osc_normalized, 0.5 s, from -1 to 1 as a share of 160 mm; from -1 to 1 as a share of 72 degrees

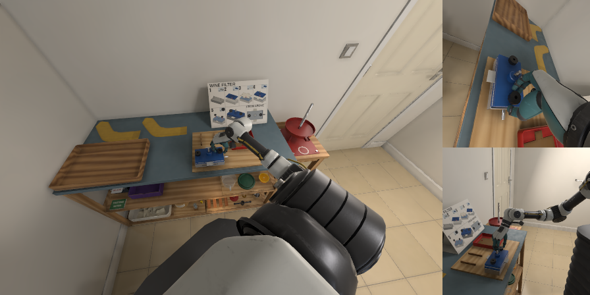R 449 -389 894, 0 -1 -100, 84 54 -1, 37, tips 15 21 124, 23 73 125, 6 73 125, -10 40 66, -22 39 59. Base. Head -41 50. Camera 49 -56 1539, 49 -42 -77, -65 -76 0

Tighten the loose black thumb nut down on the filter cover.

[0.003, 0.004, 0.006, -0.002, -0.004, 0.133, 0.23, 0.000, 0.000, 0.000, 0.000, 0.000, 0.000, 0.000, 0.000, 0.000, 0.000, 0.000, 0.000, 0.000, 0.000, 0.000, 0.000, 0.000, 0.000, 0.000, 0.000]
